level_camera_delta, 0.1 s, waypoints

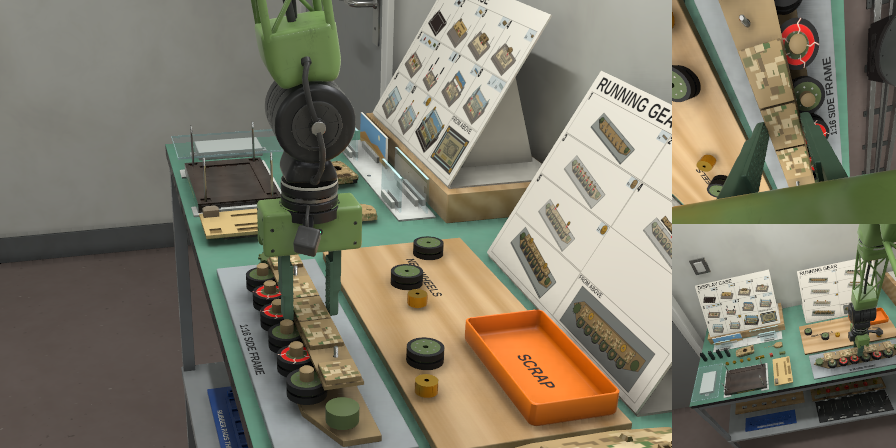R -29 532 997, 0 100 0, -97 0 -25, 42. Base. Camera 580, 0 39 92, 100 0 0

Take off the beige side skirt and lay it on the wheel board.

R500500499500499499490 B500499500
